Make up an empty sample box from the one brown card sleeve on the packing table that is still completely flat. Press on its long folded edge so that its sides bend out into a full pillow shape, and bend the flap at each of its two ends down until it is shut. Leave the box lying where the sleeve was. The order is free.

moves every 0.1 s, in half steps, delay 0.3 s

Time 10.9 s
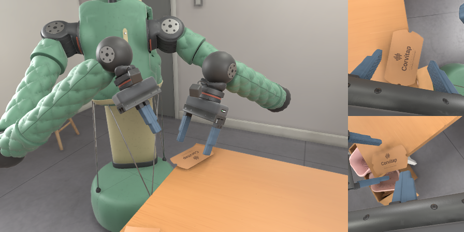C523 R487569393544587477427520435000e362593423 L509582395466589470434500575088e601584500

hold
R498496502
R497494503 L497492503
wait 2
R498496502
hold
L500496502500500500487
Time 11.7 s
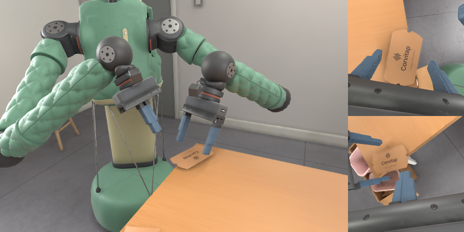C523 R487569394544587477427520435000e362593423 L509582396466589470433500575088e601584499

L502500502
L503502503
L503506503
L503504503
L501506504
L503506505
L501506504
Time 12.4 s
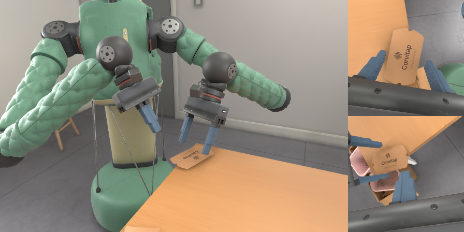C523 R487568394544587477427520435000e362593423 L509583396466589470433500575075e602584500

L502506502
L502506502
L502506502
L500504502
L498506502
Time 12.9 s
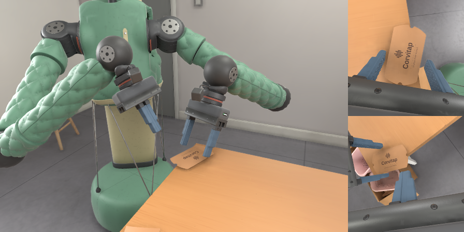C523 R487568394544587477427520435000e362593423 L510585396466589470433500575075e602584502

L498506502
L498504502
L498504502
L498506502
L498496502
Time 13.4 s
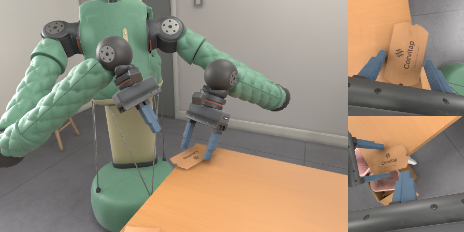C523 R487568394544587477427520435000e362593423 L511588396466589470433500575075e602585503

hold
hold
hold
hold
hold
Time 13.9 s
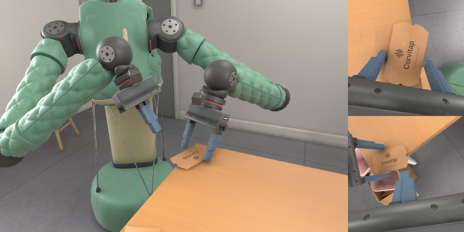C523 R487569394544587477427520435000e362593423 L511588396466589470433500575075e602585504

L500496502500500500497
L500498502500500500496
L498498502500500500497
hold
L498496502500500500497
hold
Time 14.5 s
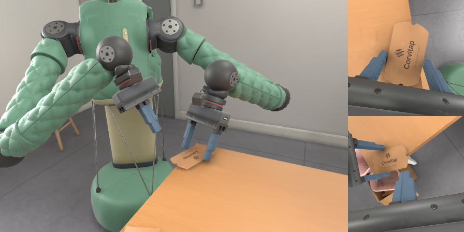C523 R487568394544587477427520435000e362593423 L511588396466589470433500575071e603585504

R500498500
R507500495 L498494502
R515502489 L498492500
R525506479 L498490500
R535512471 L498490502498500500497
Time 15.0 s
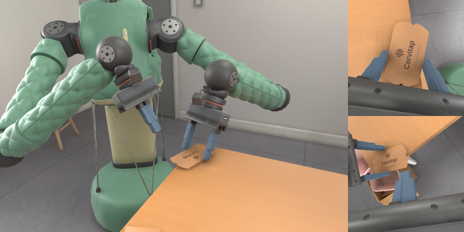C523 R487569394544587477427520435000e362593423 L511588396466589470433500575067e603585504

R537518471 L500490502
R534522475 L500490502500500500500
R525526481 L498490502500500500497
R515528487
R505526495 L498496502500500500497
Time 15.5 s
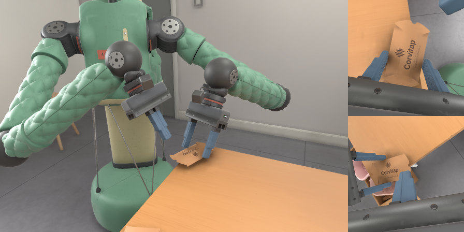C523 R494572388544587477427520435000e367592422 L511586396466589469433500575064e603584503

R500524498
R500522500
R500520502
R500518502
R500518502
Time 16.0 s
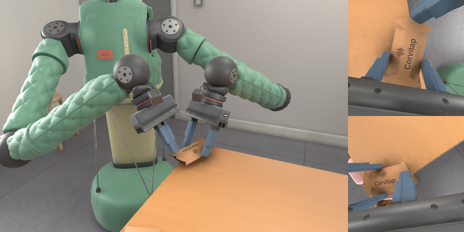C523 R498579385544587477427520435000e368594423 L511585396466589470433500575060e603584503

R502516502
R503510503e508514508
R503506503
R503502505
R503500505
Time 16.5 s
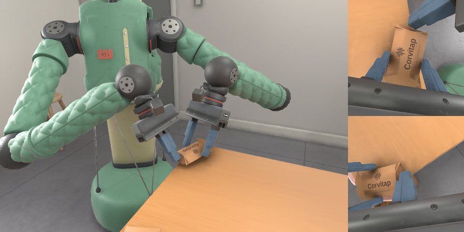C523 R499585385544587477427520435000e367596425 L511585396466589470433500575060e603584503

R503498507
hold
hold
hold
L500496502500500500512
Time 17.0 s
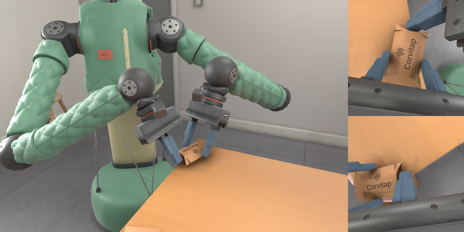C523 R500586385544587477427520435000e369598426 L511585396466589470433500575060e603584503

hold
hold
hold
L498492502
L501484504500500498500
L506474510
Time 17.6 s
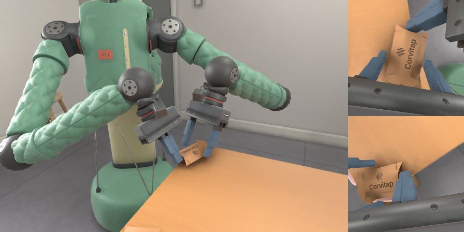C523 R500586385544587477427520435000e369598426 L511585396466589470433500575072e603584503

L513468515501500496500
L518470520503500497460
L523478526505500495460
L527488526505500495460
L524494524505500495460
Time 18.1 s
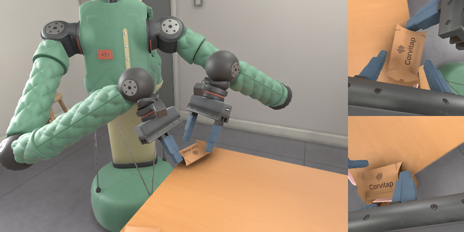C523 R500586385544587477427520435000e369598426 L512581398467590470433500575072e604582503

L518502520505500495468
L512510513503500495500
L505514507503500497500
L501518504
L500518502
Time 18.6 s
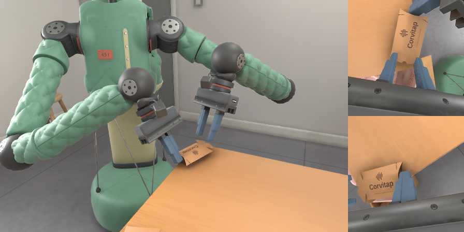C523 R500586385544587477427520435000e369598426 L518579403471592474433500575031e608577507

L498518502
L496514501
L494512499
L493508496
L491504496
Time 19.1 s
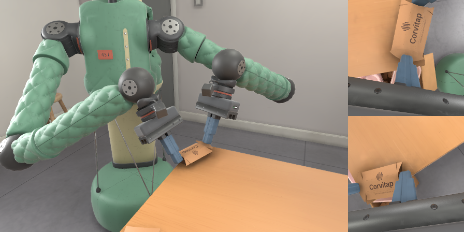C523 R500586385544587477427520435000e369598426 L519584404472593475433500574000e608578509

L491502496
L493500496
L495498497
hold
hold
